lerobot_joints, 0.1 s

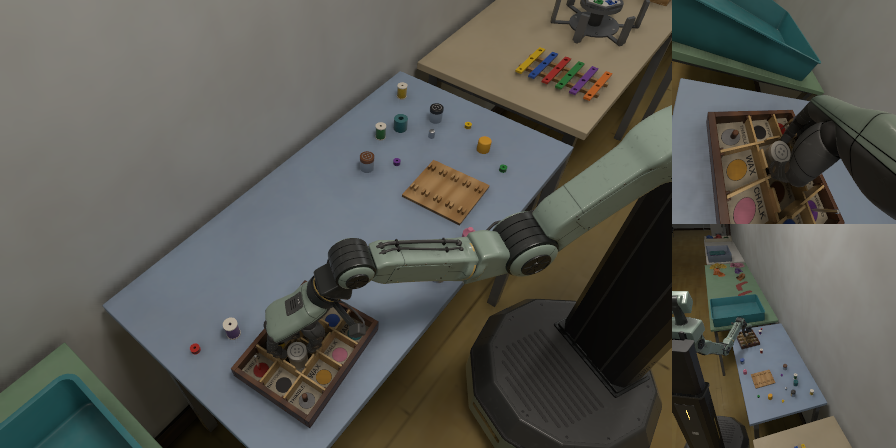R joints 11 40 68 -2 -72 4, 816 -126 60, -1 1 -100, 97 -25 -1, 22, tips 20 27 148, 20 83 150, 8 54 75, -13 51 67. Torso joints 615. Base. Camera 916 355 1025, -25 -59 -77, -90 43 -4
{"j1.pos": 10.7, "j2.pos": 39.7, "j3.pos": 68.4, "j4.pos": -2.1, "j5.pos": -71.7, "j6.pos": 4.2, "grip.pos": 20, "thumb_x.pos": 19.8, "thumb_y.pos": 26.8, "thumb_z.pos": 148.3, "index_x.pos": 19.9, "index_y.pos": 83.0, "index_z.pos": 149.9, "middle_x.pos": 8.2, "middle_y.pos": 53.7, "middle_z.pos": 75.3, "ring_x.pos": -13.4, "ring_y.pos": 51.4, "ring_z.pos": 67.5, "t1.pos": 614.7, "forward.pos": 0.0, "left.pos": 0.0, "turn_left.pos": 0.0}

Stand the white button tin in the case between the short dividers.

{"j1.pos": 10.7, "j2.pos": 39.9, "j3.pos": 68.9, "j4.pos": -2.1, "j5.pos": -72.4, "j6.pos": 4.2, "grip.pos": 24, "thumb_x.pos": 19.8, "thumb_y.pos": 21.8, "thumb_z.pos": 148.3, "index_x.pos": 20.0, "index_y.pos": 89.0, "index_z.pos": 149.8, "middle_x.pos": 8.2, "middle_y.pos": 53.7, "middle_z.pos": 76.3, "ring_x.pos": -13.3, "ring_y.pos": 51.0, "ring_z.pos": 67.7, "t1.pos": 614.7, "forward.pos": 0.0, "left.pos": 0.0, "turn_left.pos": 0.0}
